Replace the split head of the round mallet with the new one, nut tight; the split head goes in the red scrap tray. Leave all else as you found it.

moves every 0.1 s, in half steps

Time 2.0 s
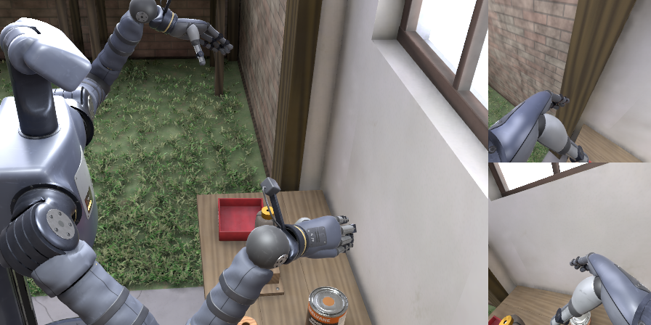C535 R544692469505564576598484507096t515488623i521606624m504606625r487607622l472604602e475732415 L487667614562566457442502418096t515512623i521394624m504394625r487393622l472396602e398703626

hold
R488516505496500503500 L502502492503506499500t500494501i500506501m500507500r500507500l500505503 B500500500
R477536511493502505500 L506506483506514496500t500489501i500512501m500512500r500512500l500509505
R462558517490504506500 L512510472509522496500t500489501i500513501m500512500r500512500
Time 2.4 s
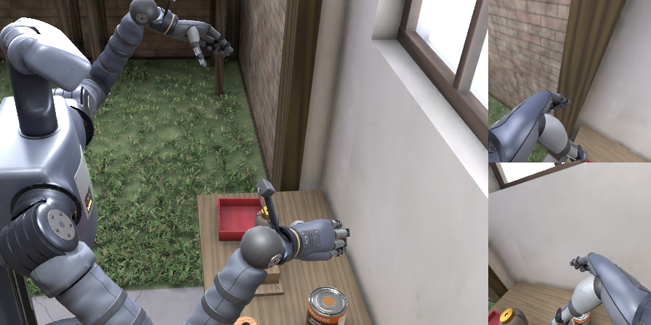C535 R541697470505567574599486506096t515488623i521606624m504606625r487607622l472604602e473734415 L488668612560566455437505423086t515504624i521404626m504402625r487402622l472402606e399704626

R452572520488504510500 L515512465512528495500t500487500i500512500m500512500r500512500l501510504
R445582524487504512500 L517512462513532493500t500488500i500511500m500512500r500512500l501510503
R445584524486504511500 L517514462513534493500t500488500i500511500m500512500r500512500l501509502
R447580525486504511500 L516514459513534493500t500493500i500503500m500502500r500506500l500506501
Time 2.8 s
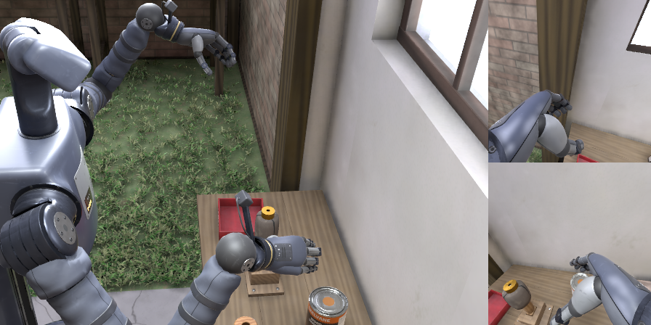C535 R529715475501574567600495504096t515488623i521606624m504606625r487607622l472604602e462743414 L491671603551568448420515442058t515490624i521417626m504416625r488416622l473414609e400707625

R452574523487504509500 L516514459513532493500t501475497i500512499m500506499r500504500l500505500
R462558517489504508500 L516514459514532494500t500497500i500502500m500501500r500502500
R474538511493502505500 L518514460514532494500t501479496i500513498m500509499
R487518507 L518514460513532493500t499510501i500497500m500501500
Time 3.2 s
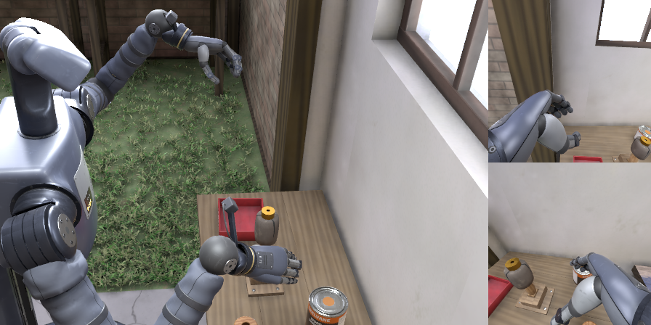C535 R522727478499579562600500502096t515488623i521606624m504606625r487607622l472604602e454748414 L495674594541572444410524465036t516475623i521426625m504421625r488419622l473418609e401707625

R496506503 L518514460513534493500
L518514460513534493500i500493501
L516514459513532493500
L517512457513532493500
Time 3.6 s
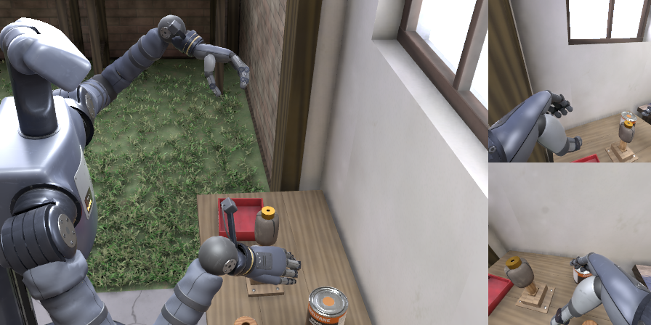C535 R521727478499579562600500502096t515488623i521606624m504606625r487607622l472604602e453748414 L498678585530576442405531491051t515486624i521420625m504420625r488419622l473418609e404705626

L517512457513532493500
L518514460513532493500
L518514460513534493500
L517512457513534493500
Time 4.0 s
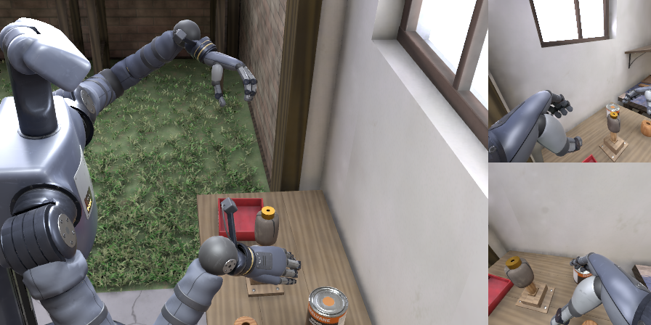C535 R521727478499579562600500502096t515488623i521606624m504606625r487607622l472604602e453748414 L502681575520580444408535519052t514486624i521420625m504420625r488419622l473418609e410701627

L517514457513532493500
L519514458513532493500
L517514457514532494500
L517514457514532494500
